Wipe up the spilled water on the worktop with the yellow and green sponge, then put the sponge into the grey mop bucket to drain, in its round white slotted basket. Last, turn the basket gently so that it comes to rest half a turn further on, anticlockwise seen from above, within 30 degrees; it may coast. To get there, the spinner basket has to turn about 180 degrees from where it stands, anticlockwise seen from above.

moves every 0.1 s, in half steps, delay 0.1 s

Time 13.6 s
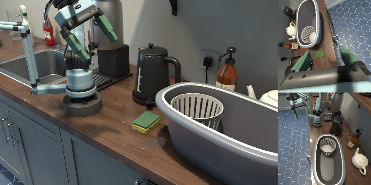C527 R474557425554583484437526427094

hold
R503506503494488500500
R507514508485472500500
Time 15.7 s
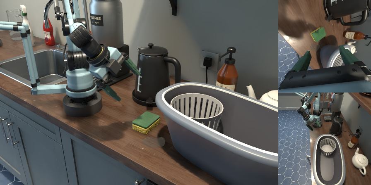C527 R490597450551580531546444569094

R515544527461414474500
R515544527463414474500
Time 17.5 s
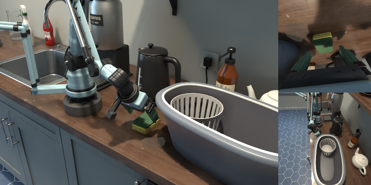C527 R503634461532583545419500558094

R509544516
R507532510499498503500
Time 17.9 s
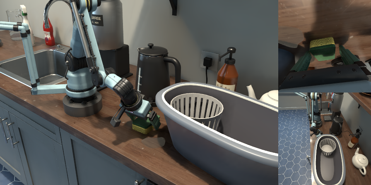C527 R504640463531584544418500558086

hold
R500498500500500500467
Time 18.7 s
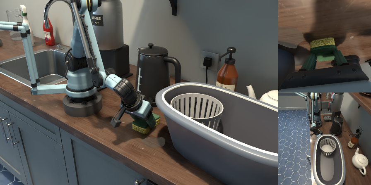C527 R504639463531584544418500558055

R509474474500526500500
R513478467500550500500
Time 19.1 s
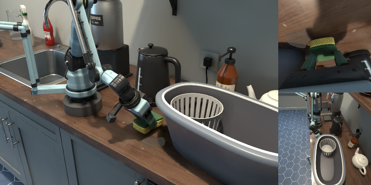C527 R507635457544584531443500582054

R514500462500576500500
R512500465499568498500
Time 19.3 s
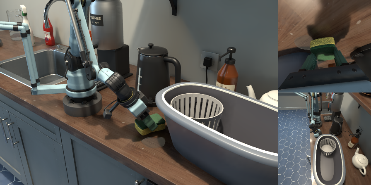C527 R508635453551584518468500595054

R509500468499556498500
R506502471500538500500
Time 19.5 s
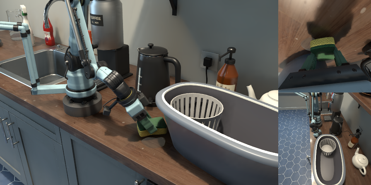C527 R509635449554584506489500599054

R506506477500524500500
R504504486
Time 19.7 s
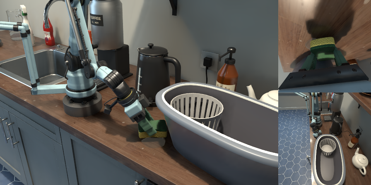C527 R510636446555584501499500600054

hold
hold
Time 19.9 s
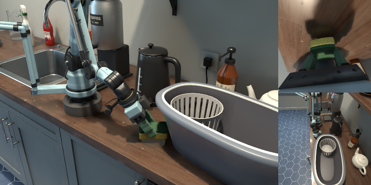C527 R510636446555584500500500600054

hold
R504516501
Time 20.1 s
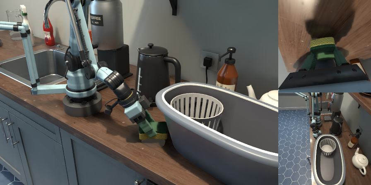C527 R510636446555584500500500600054

R510528497
R510522484
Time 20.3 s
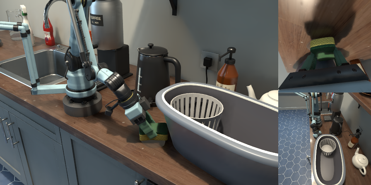C527 R511639445555584500499500600054

R504510474
R500504465
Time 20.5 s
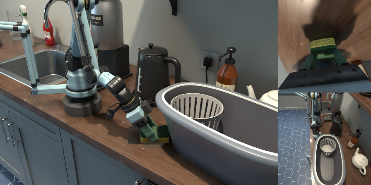C527 R511640443555584500499500600054

R499502463
R498502461
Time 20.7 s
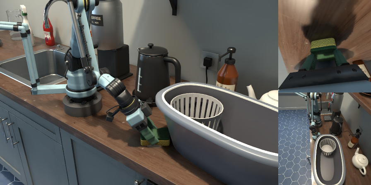C527 R511640438555584501499500600054

R498502461
R493502464
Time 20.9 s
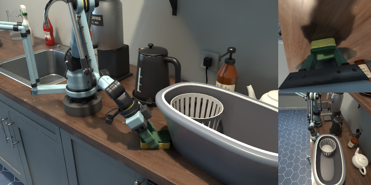C527 R511640434555584501499500600054

R488502474
R484502495499502503500
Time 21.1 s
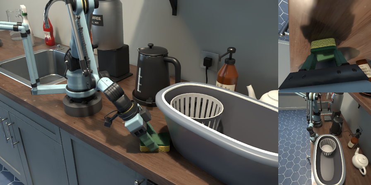C527 R510640433555583501499500600054

R486502515
R490502530
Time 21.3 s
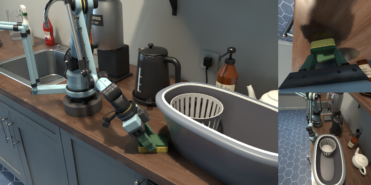C527 R508640434554584500500500600054

R495502537
R498502540
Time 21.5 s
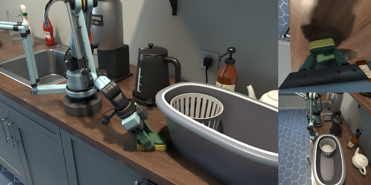C527 R508640437554584499501500600054

R500502540
R499500538
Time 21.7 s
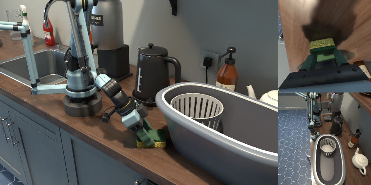C527 R508640442554584499501501600054

R500500534
R498502521
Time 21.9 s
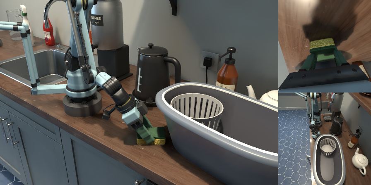C527 R508640445554584499501501600054

R499502509
hold
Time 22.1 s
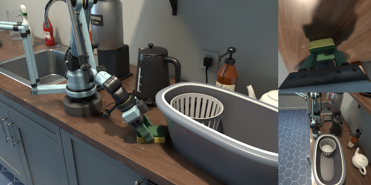C527 R508640445554584499501501600054

hold
R481482500
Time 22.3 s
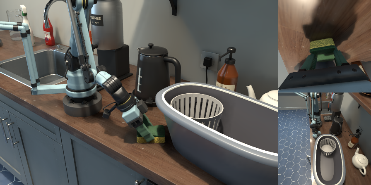C527 R508640445554584499500500600054

R463460497
R450438493
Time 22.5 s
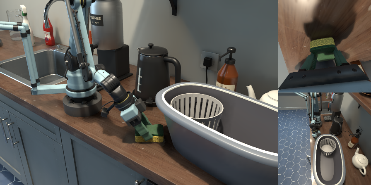C527 R504636445554584500500500600054

R445424490499498498500
R456412493501498496500
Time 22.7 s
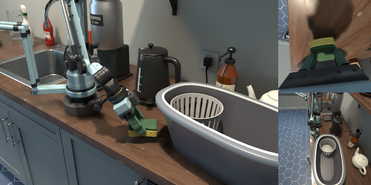C527 R498628444554584500500500600054

R476404497500498494500
R489392499500498492500
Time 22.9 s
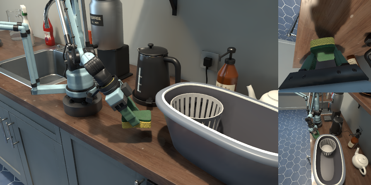C527 R495615444557582501499500600054

R498386501501498489500
R514384498501498489500
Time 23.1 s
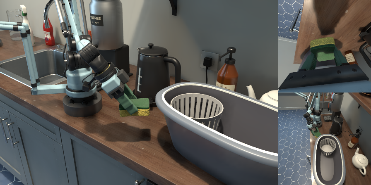C527 R494605444559581501498500600054

R536386495501498489500
R565408493499498490500
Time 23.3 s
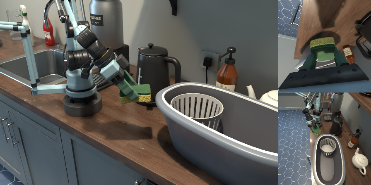C527 R499591443562578502498500600054

R595442488
R612472484
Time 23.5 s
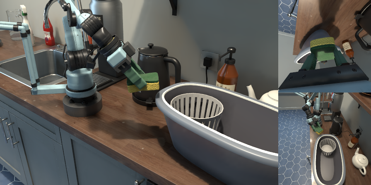C527 R507587442563578502497500600054

R621490484
R619502484499500504500
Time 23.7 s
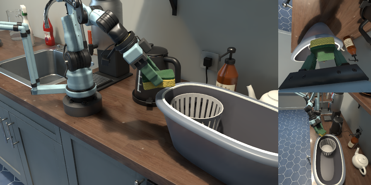C527 R520585440563577502497500600054

R610508485499498517500
R598510486498498528500
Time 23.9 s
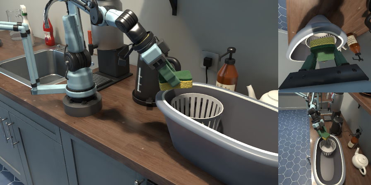C527 R531586438558581502496500600054

R580510488499498536500
R562510489499498538500
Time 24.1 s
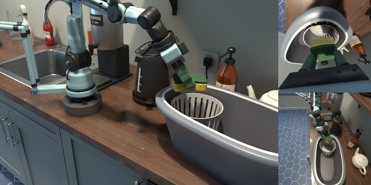C527 R540587437547588502495500600054

R544508493497498530500
R528506496498498520500
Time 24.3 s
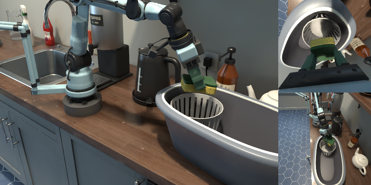C527 R545588436536593502495500600054

hold
hold
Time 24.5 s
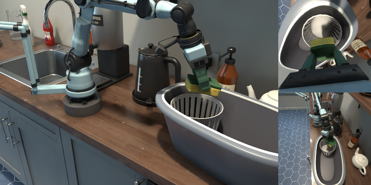C527 R546588436532595502494500600054

hold
R500524500500500506500
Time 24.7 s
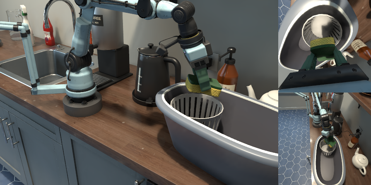C527 R546589436532595502494500600054

R497552499500500513500
R495572497499500517500
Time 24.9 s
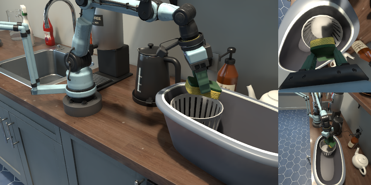C527 R546596435527596502494500600054

R493582498498500520500
R495582497499500517500
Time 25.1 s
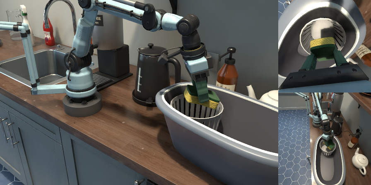C527 R545605435520598501494500600054

R497574499500500513500
R498568501
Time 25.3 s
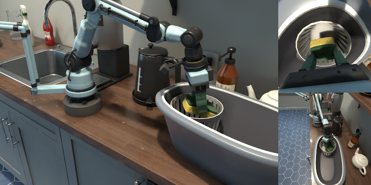C527 R545611435517599501494500600054

R498564501
R496552499499500504500
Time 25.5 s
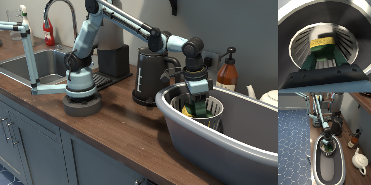C527 R545618435516599501494500600054

R493540498499500509500
R489532499498500515500
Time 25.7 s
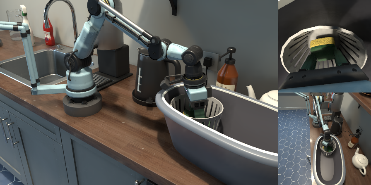C527 R544623435513599500494500600054

R485524498500500519526
R489514499500500513500
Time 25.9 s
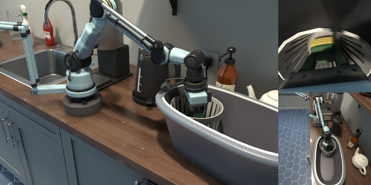C527 R542626435505600500494500600054

hold
hold
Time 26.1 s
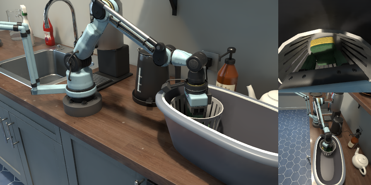C527 R542626435504600500494500600054

hold
hold
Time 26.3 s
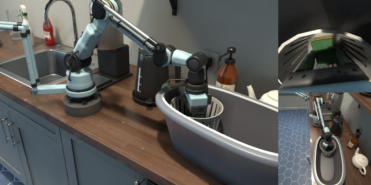C527 R542626435504600500494500600080

hold
hold
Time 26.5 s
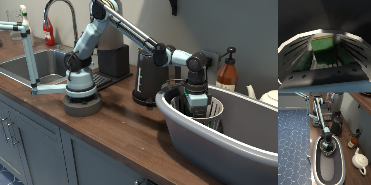C527 R542626435504600500494500600080

hold
hold
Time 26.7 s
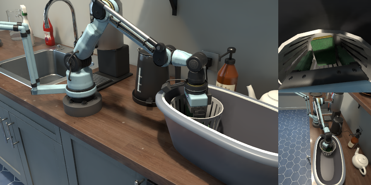C527 R542626435504600500494500600080

R500474500500500500460
R500444500500500500460
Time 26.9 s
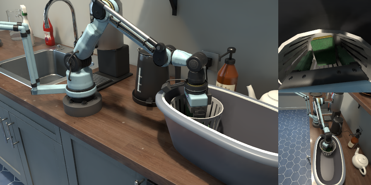C527 R542624435504600500494500600080

R500414500500500500460
R497398499501504502500
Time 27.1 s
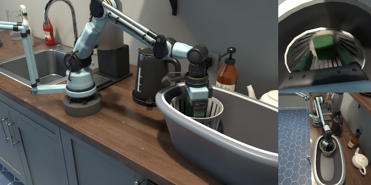C527 R542615435504600500494500600069

R489400493501520502460
R480414483500540500460
